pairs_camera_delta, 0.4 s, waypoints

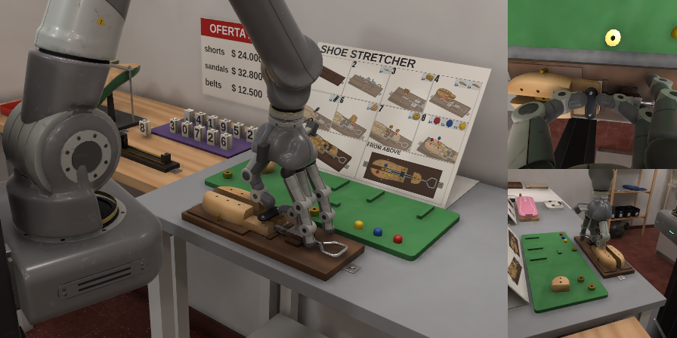R 42 76 1106, -7 89 46, 76 34 -55, 12, tips 0 -20 158, 30 95 176, 0 15 160, -30 97 175. Camera 547, 1 -92 -39

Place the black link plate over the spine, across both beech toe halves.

position x=+0 y=+0 z=+0 rotation rx=-0.1 ry=+0.1 rz=+0.0 grip=-2 thumb thumb_x=+0 thumb_y=+0 thumb_z=+0 index index_x=+0 index_y=+0 index_z=+0 middle middle_x=+0 middle_y=+0 middle_z=-1 ring ring_x=+0 ring_y=-1 ring_z=+1
